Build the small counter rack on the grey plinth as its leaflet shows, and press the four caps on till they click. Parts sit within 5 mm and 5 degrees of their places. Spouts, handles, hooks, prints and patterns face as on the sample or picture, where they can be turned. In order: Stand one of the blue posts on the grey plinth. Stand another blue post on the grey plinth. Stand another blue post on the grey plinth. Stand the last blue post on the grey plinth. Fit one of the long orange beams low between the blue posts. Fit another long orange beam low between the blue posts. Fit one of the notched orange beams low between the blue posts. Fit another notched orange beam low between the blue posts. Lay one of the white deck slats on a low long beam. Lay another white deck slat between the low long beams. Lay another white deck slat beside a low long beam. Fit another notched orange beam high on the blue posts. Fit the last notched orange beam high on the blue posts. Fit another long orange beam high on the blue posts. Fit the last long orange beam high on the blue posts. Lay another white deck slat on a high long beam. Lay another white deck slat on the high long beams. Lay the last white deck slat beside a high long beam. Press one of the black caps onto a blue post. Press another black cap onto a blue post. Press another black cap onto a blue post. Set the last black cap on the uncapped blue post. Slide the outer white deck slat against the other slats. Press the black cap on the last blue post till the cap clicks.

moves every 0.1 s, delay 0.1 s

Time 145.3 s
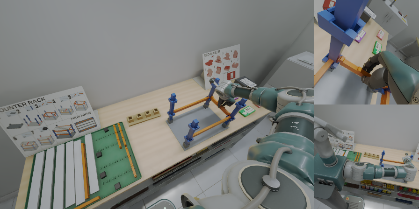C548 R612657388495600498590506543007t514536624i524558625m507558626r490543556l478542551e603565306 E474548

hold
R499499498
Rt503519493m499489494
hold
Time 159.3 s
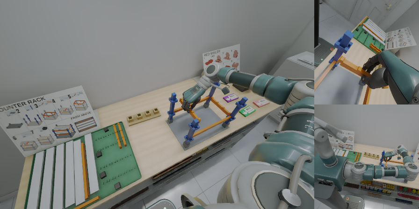C548 R549635357500600496410498456007t514536624i524557626m506558625r490542556l478542551e604559306 E474548

R491531494
R489522493
R491515494
R495508496
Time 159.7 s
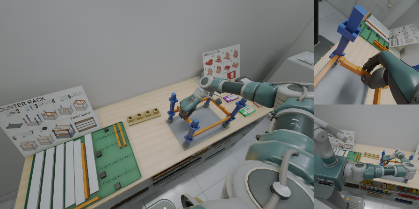C548 R546647356500600497410499457007t514536624i524557626m506558625r490542556l478542551e601563309 E474548

hold
R499499498
hold
hold
hold
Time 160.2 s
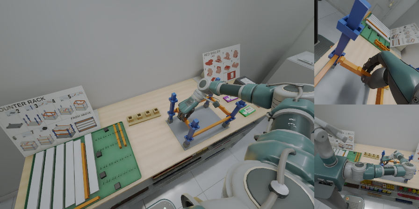C548 R546649355500600497410499457007t514536624i524557626m506558625r490542556l478542551e601563309 E474548

R499498499
hold
hold
R500498498
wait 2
R498500498500504500500
R496502497499507501500
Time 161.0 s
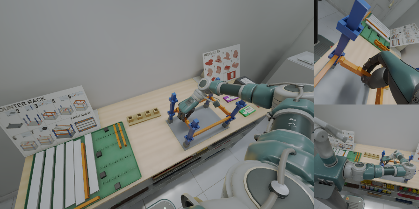C548 R546648355500600497410499457007t514536624i524557626m506558625r490542556l478542551e601563309 E474548

R494505495499506501500
R492506494
R492505494500501500500
R493504493
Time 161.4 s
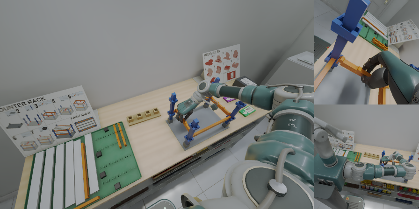C548 R543651354499600496407497463007t514536624i524557626m506558625r490542556l478542551e601563309 E474548

R494502494
R493500494501498500500
R492499495501495500500
R493499496500494500500
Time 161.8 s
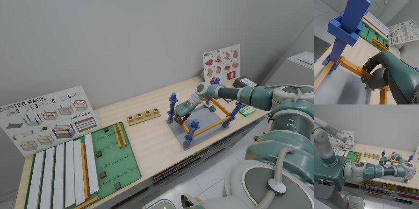C548 R540652352499600496408498461007t514536624i524557626m506558625r490542556l478542551e601564309 E474548

R495502498500496500500
R498504499500498500500
R499507498
R500507498
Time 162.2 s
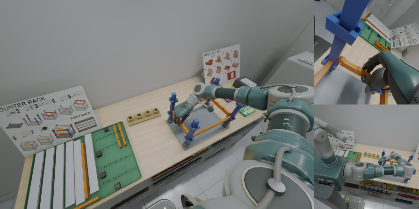C548 R539653352499600496410497457007t514536624i524557626m506558625r490542556l478542551e600565310 E474548

R499507498e496501504
R499506499
R499503499
hold
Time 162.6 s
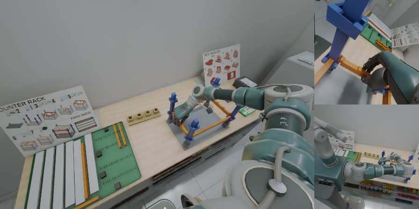C548 R539657352499600496410497457007t514536624i524557626m506558625r490542556l478542551e598566311 E474548

hold
hold
Rt501511497i499494498m500495498
Rt500499500i500499500m500499500
Ri500501500m500501500
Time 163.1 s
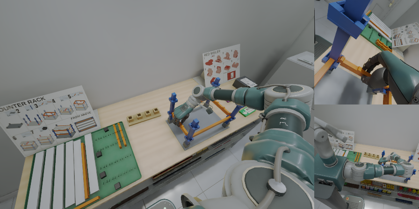C548 R539657352499600496410497457007t514536624i524557626m506558625r490542556l478542551e598566311 E474548

Rt500499500i500502500m500502500
Rt500499500i500503500m500502500
Rt500498500i500503500m500503500
Rt500493500i500508500m500508500r500500503l500500502
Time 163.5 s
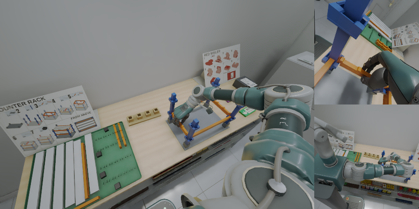C548 R539656352499600496410497457012t514534625i524560626m506560626r490542556l478542551e598565311 E474548

Rm500506500r500499504l500499503
Rt501495500r500497504l501497504
Rr500499505l501498505
Rr500500504l500500503
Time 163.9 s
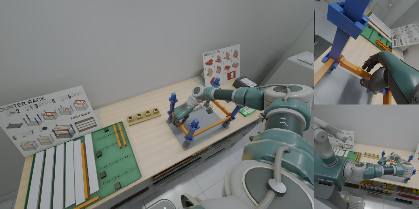C548 R539656352499600496410497457025t514527625i524567626m506567626r490541560l478540554e598565311 E474548

Rr500501503l500500503
R500496498r500500502
R500490498i499499500r500500502
R497481498t500496500i499504500m500504500l500500501
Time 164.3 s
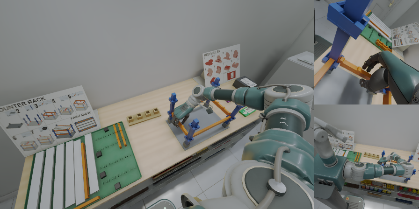C548 R539656352499600496410497457026t515526625i524568626m506567626r490541564l478539558e598565311 E474548

R492472496t500490500i500509500m500510500
R480472492t500489500i500511500m500511500
R467481487
R459491484
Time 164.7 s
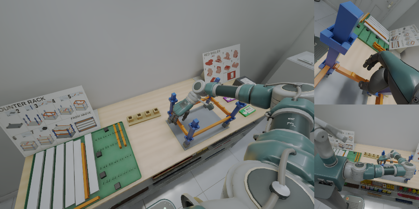C548 R534646350499600496410497457046t515517625i524577626m507577626r490541566l478539559e600562310 E474548

R459498484e489500511
R462501485501500500500
R463502485
R459505483
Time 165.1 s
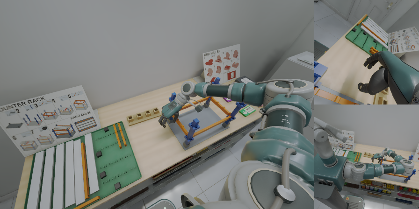C548 R519645344500600497410498457050t515515625i523579626m507579626r490541566l478539559e595563315 E474548

R452508481500499500500
R447511479
R445513479e466509521
R446514478501500500500
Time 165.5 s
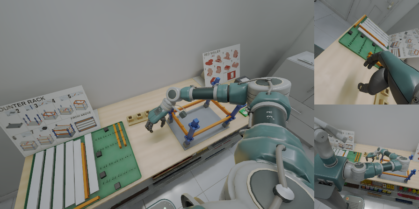C548 R499649337500600497410499456050t515515625i523579626m507579626r490541566l478539559e583567323 E474548

R446513479
R446514478
R446514479501500500500e455510515
R446514478501499500500e452509513
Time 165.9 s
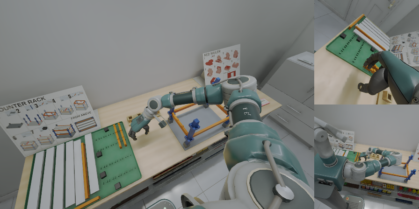C548 R478656329501600498410500456050t515515625i523579626m507579626r490541566l478539559e565572330 E474548

R446513479e450510510
R447514478e449512506
R447514479e448511503
R447514478
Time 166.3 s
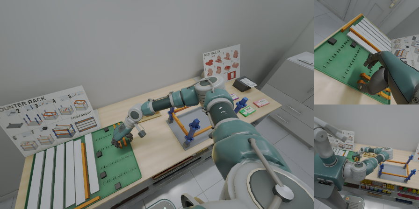C548 R456662321501600498411501455050t515515625i523579626m507579626r490541566l478539559e544576332 E474548

R446514479501500500500
R446513479
R446513479501499500500e447515486
R450514480e450515483
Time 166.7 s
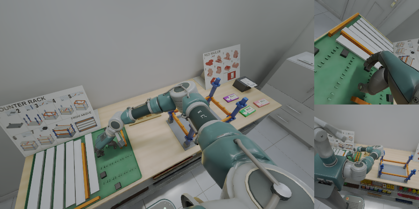C548 R435668313502600499411501455050t515515625i523579626m507579626r490541566l478539559e523582329 E474548

R456515482e456515481
R469515487
R483515492
R494512497
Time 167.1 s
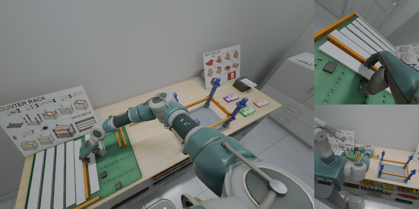C548 R420673307502600499411502454050t515515625i523579626m507579626r490541566l478539559e511586323 E474548

hold
hold
hold
hold
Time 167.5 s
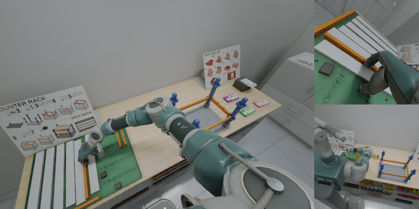C548 R418676307502600500411501454050t515515625i523579626m507579626r490541566l478539559e509589321 E474548

hold
R501500499
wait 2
R500500498
hold
R499500498
R494502496
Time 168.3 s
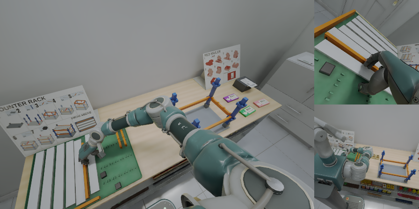C548 R419677307502600500411501454050t515515625i523579626m507579626r490541566l478539559e509589321 E474548

R490504495
R492505495
R497505498501501500500
R500505498
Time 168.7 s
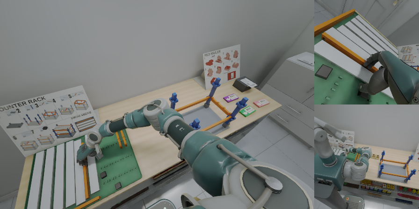C548 R416678306502600500411501454049t515515625i523578626m506578625r490541566l478539559e507591319 E474548

R501505499m500502500
R503503500i500501499
R506503502m500504500
R507505502
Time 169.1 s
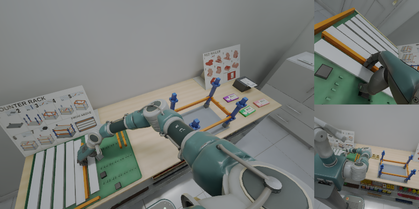C548 R416679306501600500411501455049t515514625i523579625m506578625r490541566l478539559e507591319 E474548

R506506502
R505507501
R504508500t500503499i500498500m500499501
R503508500t500506499i500495500m500496501
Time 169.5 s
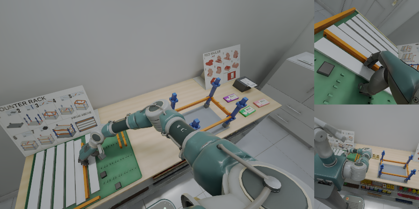C548 R417680307500600500411500455051t515515625i523580625m506582624r490541566l478539559e508592319 E474548

Rt500505500
Rt500504500i500501500
Rt500503500m500497501
Rt500503500
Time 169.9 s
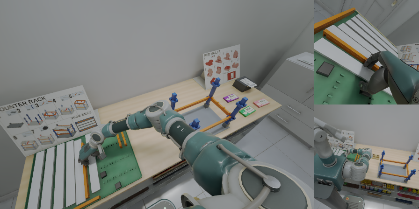C548 R417680307499600500411499455042t515521624i523578625m507579624r490541566l478539559e508593319 E474548

Rt500503500
Rt500503500
Rt500503500
Rt500503500
Rt500503500m500501502
Rt500503500
hold
Rt499502500m500501501
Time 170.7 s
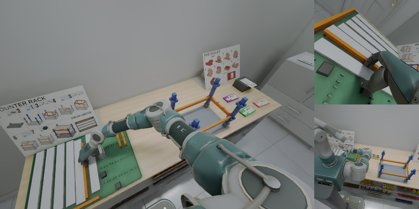C548 R417680307499600500411499455036t515529624i524580625m507580623r490541566l478539559e508593319 E474548

R504508500t499502500
Rt500502500m500502502
Rt500503500
hold
Rt500502500
Rt500502500
hold
Rt500502500
Rt500502500
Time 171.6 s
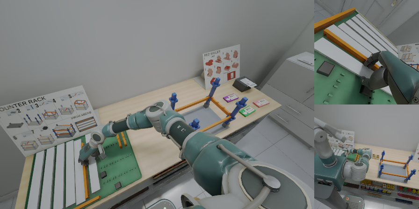C548 R417680307499600500411499455031t515534624i524580625m507580623r490541566l478539559e508593319 E474548

Rt500502500
Rt500502500
Rt500502500
Rt500502500
Rt500503499i500498501m500499502
R503507500t500505498i500497500r500500499l501500499
R503506500i500496500m500498501r500500498l501500498
R504503500t500505498m500498501r500500497
R504498500i500496500m499497501r500500497l500501498
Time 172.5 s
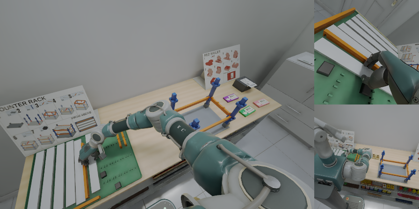C548 R417680307500600500411500455025t515539623i524578625m507579624r490541564l479539558e509592320 E474548

R503491500t501504499i500496500l500501498
R501483499t500501500i500499500m500499501e499485507
R500479498t500501500i500499500m500499500e499482508
R500485498t500502500i500498500m500498500r500500499
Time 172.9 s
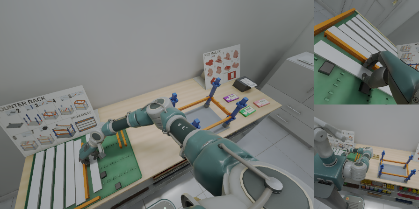C548 R419677307501600500411501455019t516542622i524575625m506577625r490541562l479540556e509589321 E474548

R501494498t499496502i500495500m500496500r500500504l500499504
Rt499496502m500496500
Rt500498501i500496500m500496500
Ri500496500m500496500r500500501
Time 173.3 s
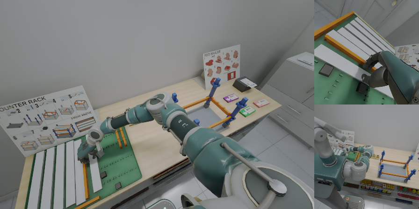C548 R419673307502600500411502455017t515539624i524570625m506573625r490541565l478539559e509586323 E474548

Rt500502500i500496500m500496500
Ri500496500m500496500
Ri500496500m500496500
Rt500502500i500495500m500496500
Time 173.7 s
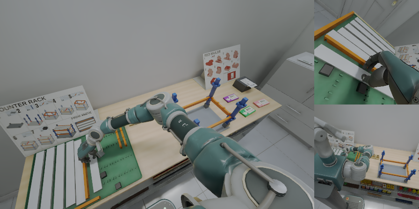C548 R419673307502600500411502455012t515541624i524566625m506568625r490541566l478539560e509586323 E474548

Ri500495500m500496500
Ri500495500m500496500
Ri500495500m500496500
Ri500495500m500496500
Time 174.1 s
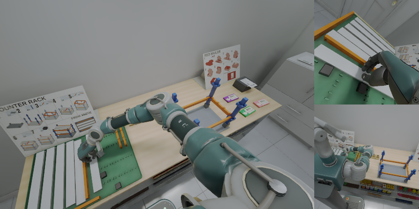C548 R419673307502600500411502455004t515542624i524559625m506563625r490541566l478539560e509586323 E474548

Rt500490500i500503500m500499500
R499501498500498500500t500484500i500510500m500506500
R499502498500497500500t500481500i500515500m500512500
R499503498t500481500i500517500m500516500
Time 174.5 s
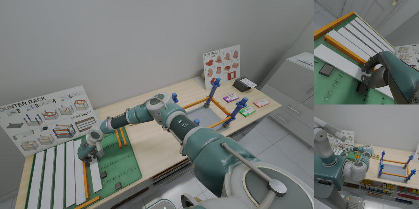C548 R419673307502600500411502454012t515534624i524561625m506562625r490541566l478539560e509586322 E474548

R499502498t500486500i500513500m500513500
R498502498
R498502498
R498502498
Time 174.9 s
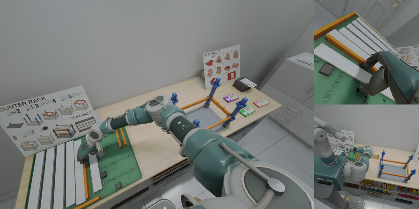C548 R418674307502600500412502453048t515515624i524579625m506579625r490541566l478539560e509588321 E474548

R499502498
R499503498
R499503498
R498502498
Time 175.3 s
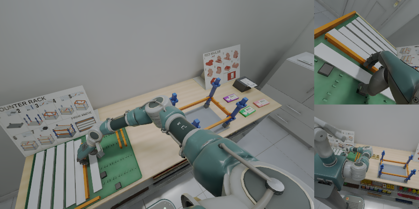C548 R418676306502600500412502453050t515514624i524579625m506580625r490541566l478539560e508589321 E474548

R498503499
R499507499
R500510499
R501510498
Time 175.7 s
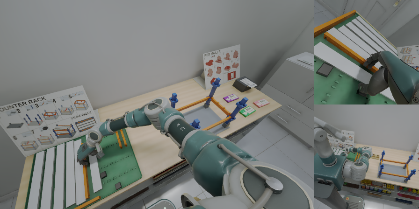C548 R417678306502600500412502453050t515514624i524579625m506580625r490541566l478539560e507591319 E474548

R500509499
R500506500
R500505501
R500505503m500502501
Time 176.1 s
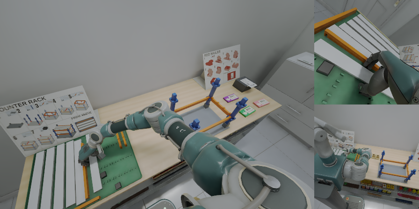C548 R417681307501600500412501453050t515514624i524579625m506578624r490541566l478539560e507593318 E474548

R500505504
R500506505
R500506505m499502501
R500506503
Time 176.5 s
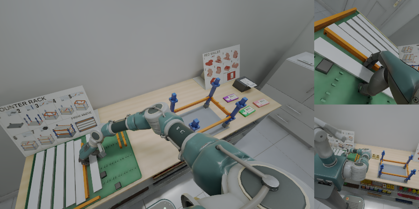C548 R416681309500600499412500452050t515514624i524579625m507579625r490541566l478539560e507594318 E474548

hold
Rm500501501
hold
hold
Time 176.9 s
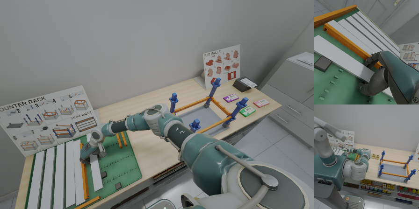C548 R417682309501600500412501452051t515514624i524579625m506581626r490541566l478539560e507594317 E474548

Rm500499499
R500499500
hold
hold
